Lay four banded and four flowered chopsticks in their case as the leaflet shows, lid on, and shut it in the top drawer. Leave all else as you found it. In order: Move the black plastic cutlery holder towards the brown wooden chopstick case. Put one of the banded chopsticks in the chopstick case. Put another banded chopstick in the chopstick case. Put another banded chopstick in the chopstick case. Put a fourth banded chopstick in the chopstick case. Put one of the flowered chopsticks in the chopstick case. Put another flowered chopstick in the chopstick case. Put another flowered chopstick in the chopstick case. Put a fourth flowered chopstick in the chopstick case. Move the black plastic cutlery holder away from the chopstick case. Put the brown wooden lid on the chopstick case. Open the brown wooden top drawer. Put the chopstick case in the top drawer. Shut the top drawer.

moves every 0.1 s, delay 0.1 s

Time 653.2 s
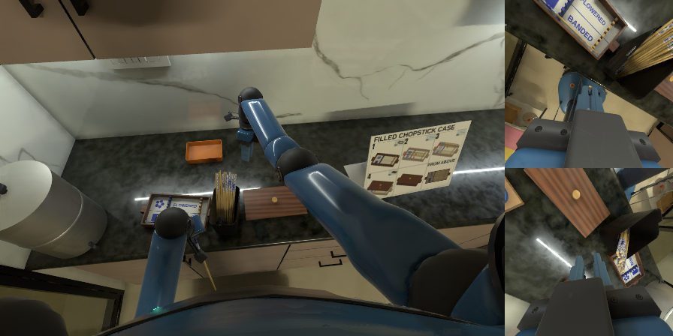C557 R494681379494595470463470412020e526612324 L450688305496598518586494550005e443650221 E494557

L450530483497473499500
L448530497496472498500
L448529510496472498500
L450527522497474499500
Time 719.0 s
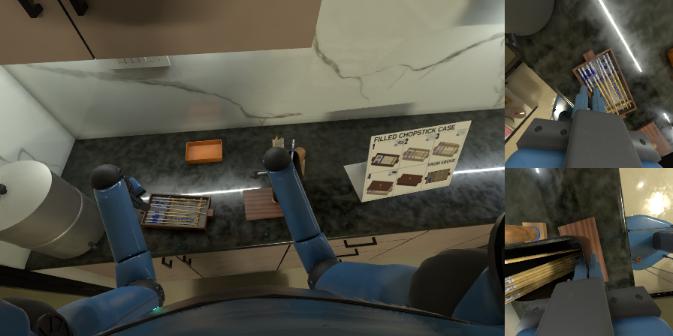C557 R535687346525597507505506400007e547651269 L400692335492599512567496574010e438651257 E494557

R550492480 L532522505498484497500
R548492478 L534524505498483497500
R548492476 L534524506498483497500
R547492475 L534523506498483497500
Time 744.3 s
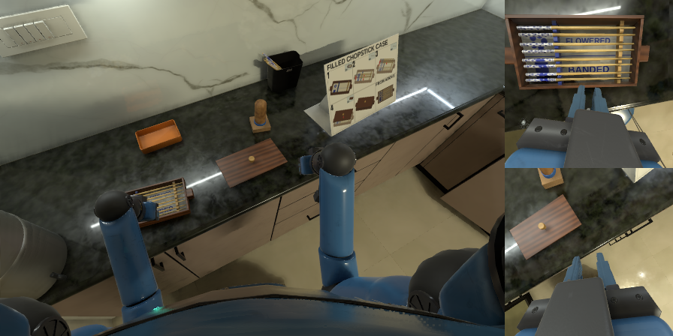C557 R544656353495588548599500511030e553652261 L419682320498597526599499511017e449652235 E494557

hold
hold
R499500500
hold
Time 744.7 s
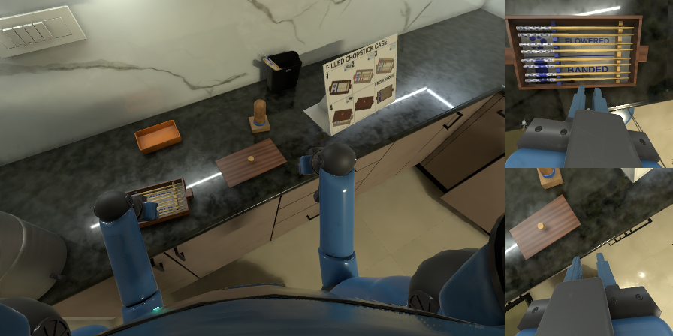C557 R543656353495588548599500511030e552652261 L419681320498596526599499511017e448652235 E494557

hold
hold
L510499507500500500528
L520498516500499500500
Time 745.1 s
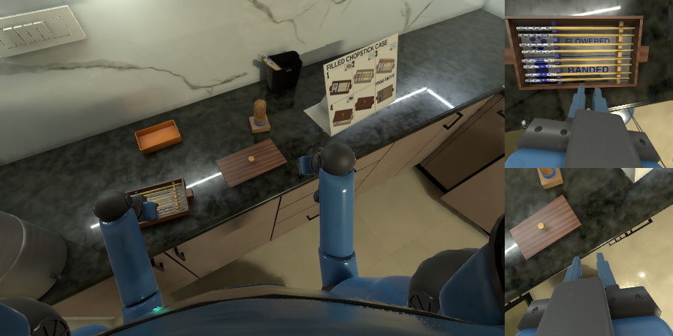C557 R543656353495588548599500511030e552652261 L419682320498596526599499511017e448652235 E494557

L531497525
L539497531500498500500
L544496535500498500500
L545496536500498500500
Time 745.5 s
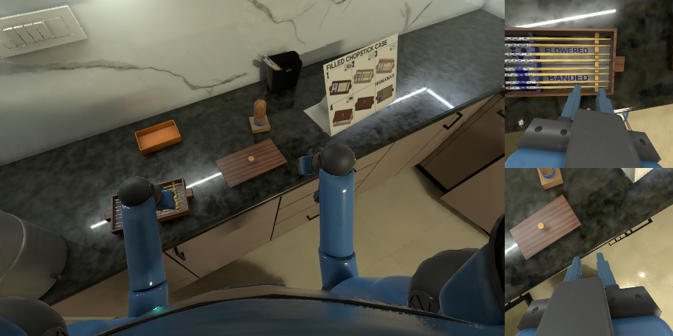C557 R543656353495588548599500511030e552652261 L432680331497597526599500513038e446652242 E494557

L546495536
L546495536500498499500
L546496536500498499500
L546496536500498499500
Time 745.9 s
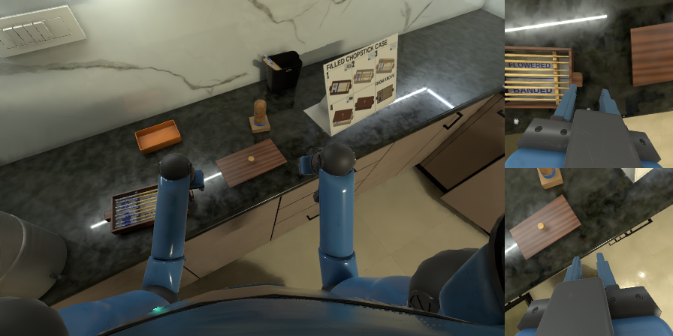C557 R543656353495588548599500511030e552652261 L452679347496597525599500516045e448651258 E494557

L546495536501498500500
L546495536501498500500
L545496536
L545495536500499499500
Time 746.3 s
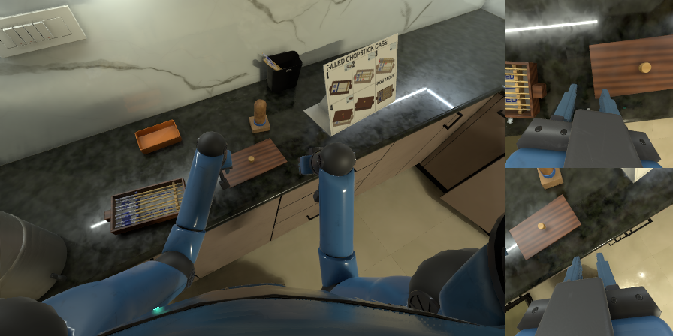C557 R543656353495588548599500511030e552652261 L473677363494597526598501520045e456645275 E494557

L544495536500498499500
L542496534
L534496527501499500500
L523497519501499500500
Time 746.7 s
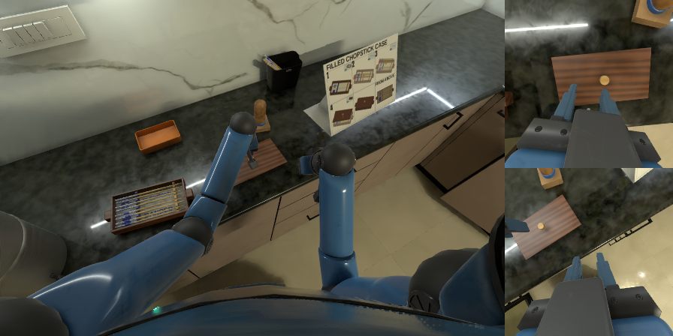C557 R543656353495588548599500511030e552652261 L492675379494597525598500522045e466634292 E494557

L511498509
L502499503
L500500500
hold
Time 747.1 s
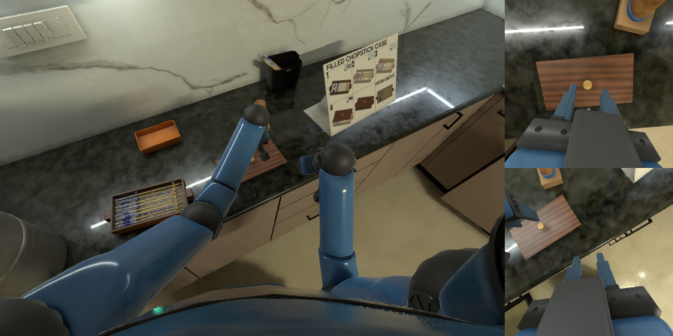C557 R543656353495588548599500511030e552652261 L498675384494596525597500523045e470629297 E494557

hold
hold
L499513501
L499527501499499500500
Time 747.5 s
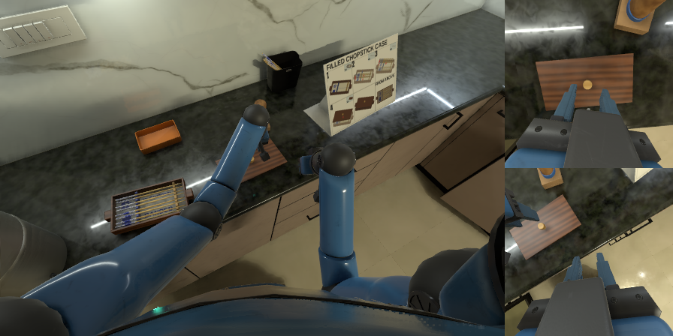C557 R543656353495588548599500511030e552652261 L499675384494596526597500523045e470629297 E494557

L499531500
L500530501
L500525501
L500517500501500499460
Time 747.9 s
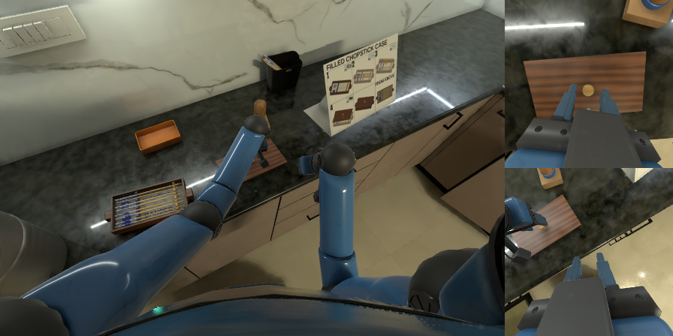C557 R543656353495588548599500511030e552652261 L498688385494597524597501524045e470629297 E494557

L500509499501500499460
L500503499500500500460
hold
L500499500500500500460
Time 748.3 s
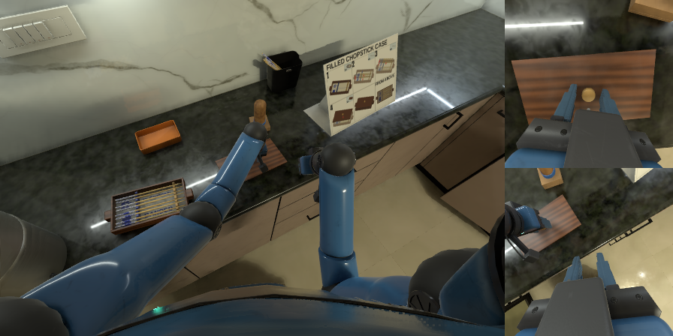C557 R543656353495588548599500511030e552652261 L498693385494597525597500524043e470629297 E494557

L500499500500500500472
hold
hold
L500497500
L500486500
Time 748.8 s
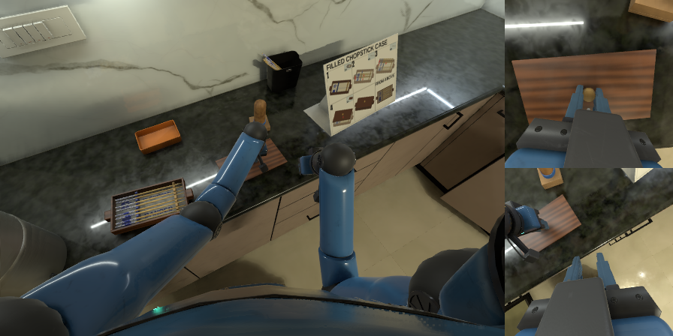C557 R543656353495588548599500511030e552652261 L498693385494597525597500524023e470629297 E494557

L497474498
L483472491500501500500
L467478482500502500500
L454486475500502500500
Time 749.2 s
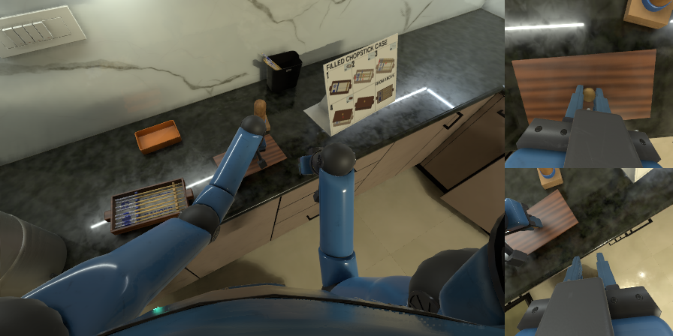C557 R543657353495588548599500511030e552652260 L495684383494597525597500523023e468631294 E494557

L446493471500503500500
L443497470499503500500
L442497470499503501500
L442497470500503501500
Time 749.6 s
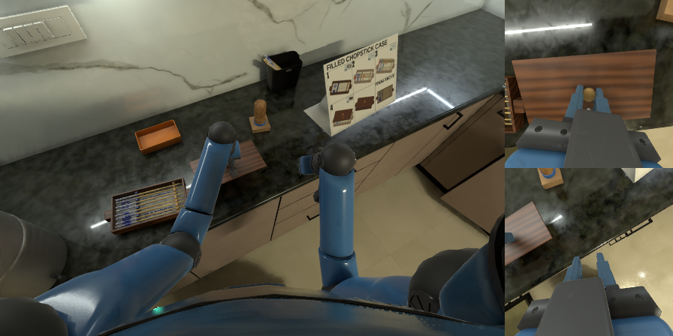C557 R543656353495588548599500511030e553652261 L473680371496597525598499519023e456642281 E494557

L443497469500503501500
L443497469499503501500
L443497469499503500500
L442496470500503500500
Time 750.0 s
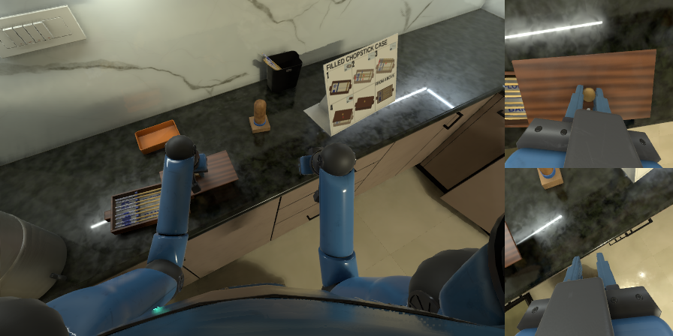C557 R543656353495588548599500511030e552652261 L448678358497597526599499513023e447648267 E494557

L442496470500503501500
L444497470500503501500
L447497471500503501500
L456497476499502501500
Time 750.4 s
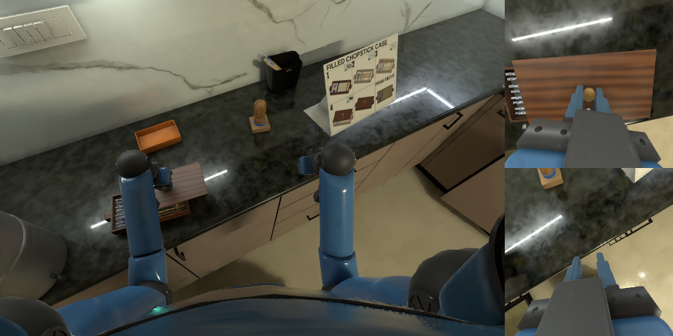C557 R543656353495588548599500511030e552652261 L423676344499597526600499508023e442651257 E494557

L468498483
L483499492500501501500
hold
L500500500500500500500
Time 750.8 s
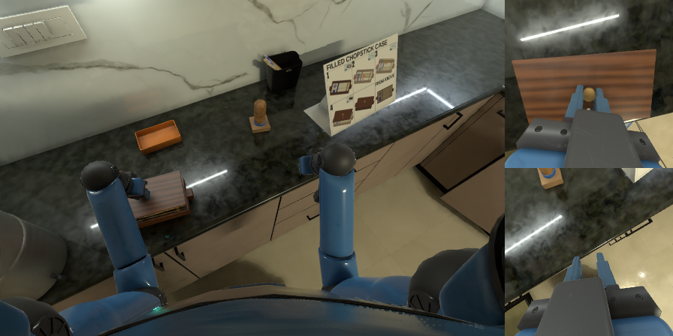C557 R543656353495588548599500511030e553652261 L409676336499597526600500506023e440651255 E494557

hold
hold
L500503498498500500500
L500508497496500501500
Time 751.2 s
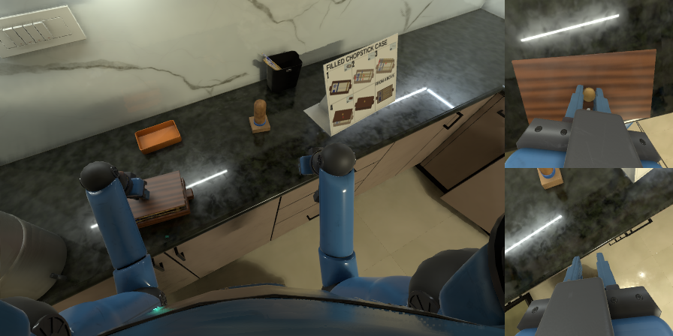C557 R543656353495588548599500511030e552652261 L409676336499597526600500506023e440651254 E494557

L500511498496500501500
L500512499497500501500
L500511500
L500509500
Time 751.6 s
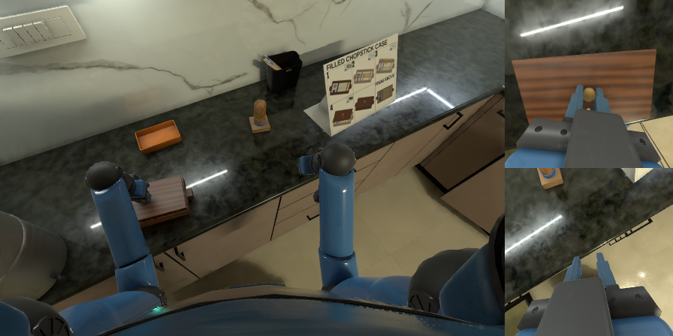C557 R543656353495588548599500511030e552652261 L409681335498598520600501506023e440651255 E494557

L500506499
L500503499
L501501500
L503500501
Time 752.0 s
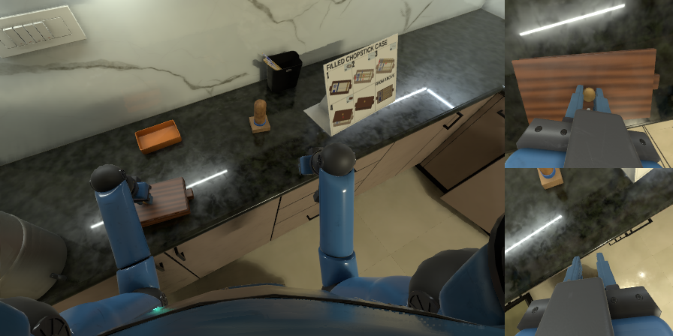C557 R543656353495588548599500511030e552652261 L409684335497598520600501506023e440651254 E494557

L503499501
L503499501
L502500500500500499500
L500501500501500498500
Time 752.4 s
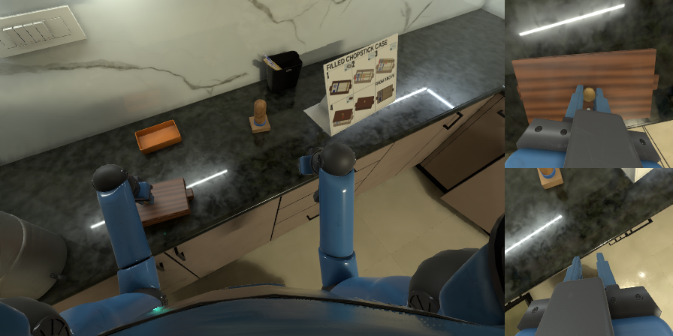C557 R543656353495588548599500511030e552652261 L410684336497598520600502506023e441651254 E494557

L500501500501500498500
L500501500
L499501501500500499500
L499500502
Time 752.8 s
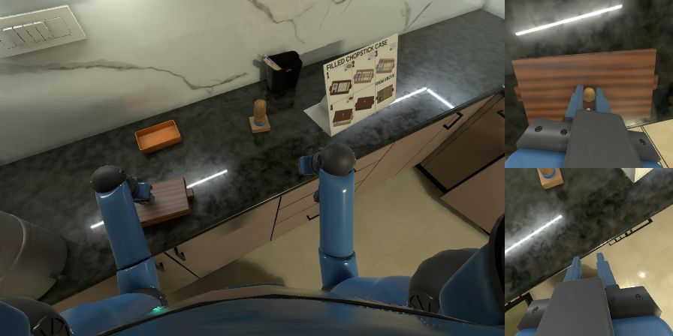C557 R543656353495588548599500511030e552652261 L410685336500598521600499506023e440651254 E494557

L499499503
L499499502
L500500501502500501500
L500502500504500501500
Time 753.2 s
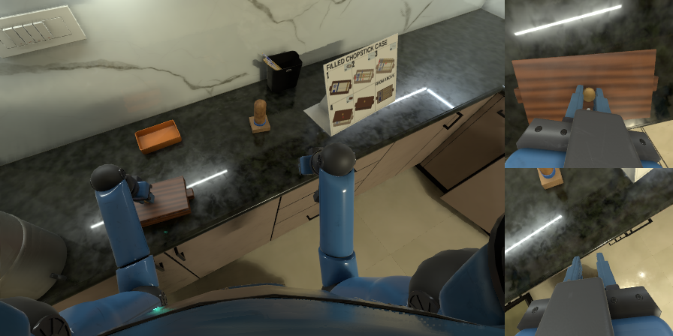C557 R543656353495588548599500511030e552652261 L409685337500598521600498506023e440651255 E494557

L500503499504500501500
L500503499503500501500
hold
hold
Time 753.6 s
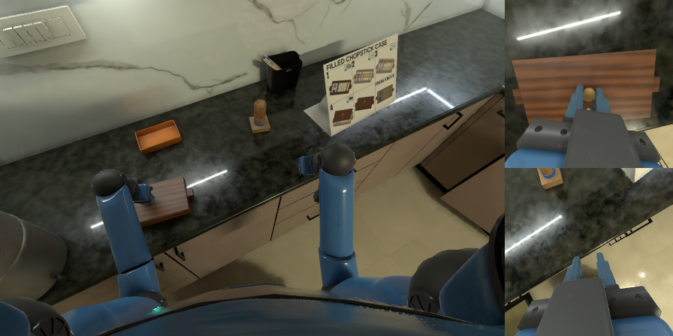C557 R543656353495588548599500511030e552652261 L409686337499597526600500506023e441652251 E494557

hold
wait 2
R508508496500504504497 L500501500500500500522
R517518492499509508497 L500499500
R526528488498514512500 L500489499
